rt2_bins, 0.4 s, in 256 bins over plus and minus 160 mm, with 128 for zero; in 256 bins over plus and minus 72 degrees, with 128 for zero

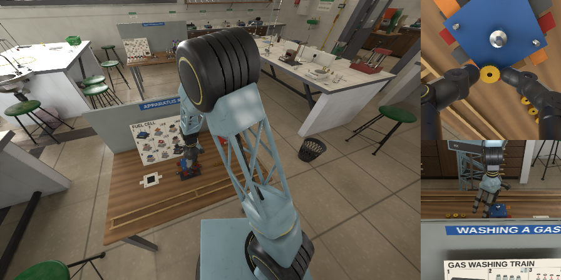R 533 289 893, 0 0 -100, 95 -31 0, 25, tips 0 -26 175, 30 106 172, 0 22 177, -30 106 171. Camera 20 201 1643, 69 -2 -73, -3 -100 0

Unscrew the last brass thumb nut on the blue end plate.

0 128 128 128 128 128 47 213 128 129 129 128 143 116 128 126 129 128 143 117
